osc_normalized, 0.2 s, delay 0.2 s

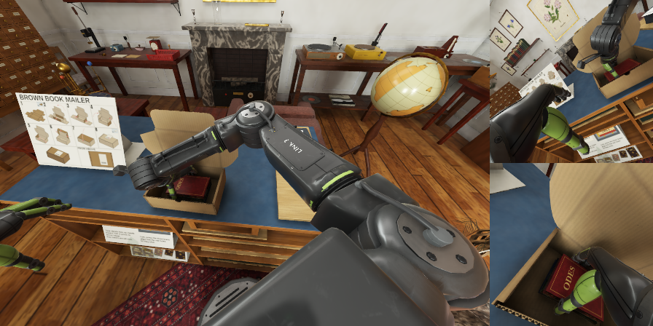R 520 -20 888, 2 -1 -100, 77 -63 2, 95, tips 15 -9 124, 21 100 126, 4 101 125, -13 103 122, -27 99 105. L 411 250 1032, 30 -16 -94, -81 49 -34, 96, tips 15 12 123, 21 -106 124, 4 -106 126, -13 -107 121, -28 -104 102. Base. Head -31 47. Camera 86 -35 1391, 58 -36 -73, -52 -85 0

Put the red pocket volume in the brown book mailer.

[0.002, -0.006, 0.146, 0.000, 0.000, 0.000, -0.95, 0.000, 0.000, 0.000, 0.000, 0.000, 0.000, 0.000, 0.000, 0.000, 0.000, 0.000, 0.000, 0.000, 0.000, 0.000, 0.000, 0.000, 0.000, 0.000, 0.000, 0.000, -1.00, 0.000, 0.000, 0.000, 0.000, 0.000, 0.000, 0.000, 0.000, 0.000, 0.000, 0.000, 0.000, 0.000, 0.000, 0.000, 0.000, 0.000, 0.000, 0.000, 0.000]
